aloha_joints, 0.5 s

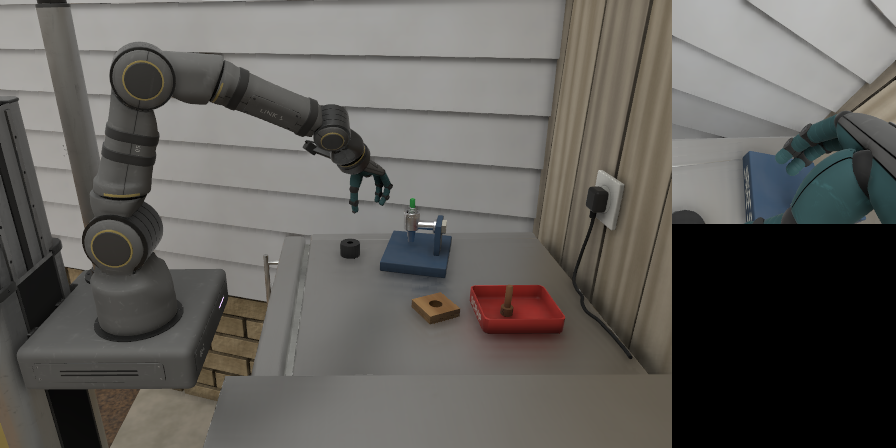R joints 0 8 19 109 32 31 -41, 471 217 118, -3 13 -99, 77 63 6, 51, tips 13 8 105, 18 71 105, 4 71 106. Torso joints 476. Base. Camera 423 -787 501, -2 92 -39, 100 1 -1
[-0.006, 0.136, 0.340, 1.895, 0.556, 0.540, -0.714, 0.63, 0.013, 0.008, 0.105, 0.018, 0.071, 0.105, 0.004, 0.071, 0.106, 0.476, 0.000, 0.000, 0.000]

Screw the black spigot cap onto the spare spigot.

[0.024, 0.200, 0.414, 2.014, 0.636, 0.502, -1.144, 0.64, 0.013, 0.007, 0.105, 0.018, 0.072, 0.105, 0.004, 0.071, 0.106, 0.476, 0.000, 0.000, 0.000]
